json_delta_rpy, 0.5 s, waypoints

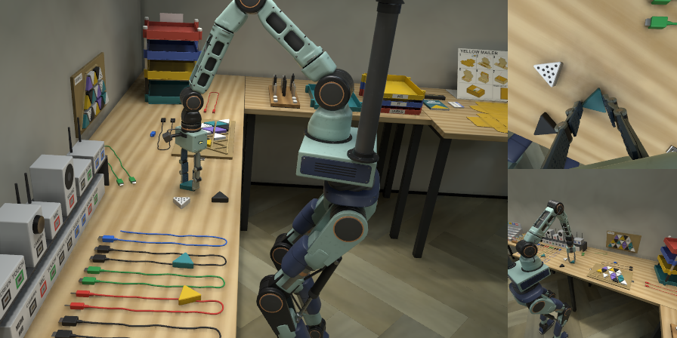R 458 59 34, 0 0 -100, 85 -53 0, 47. Base. Camera -25 1461 788, 17 -89 -43, -97 -22 7

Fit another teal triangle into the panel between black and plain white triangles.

{"arm": {"position": {"x": 6.8, "y": -43.0, "z": 52.3}, "rotation": {"roll": -0.2, "pitch": -0.1, "yaw": -1.3}, "grip": 0.30}}
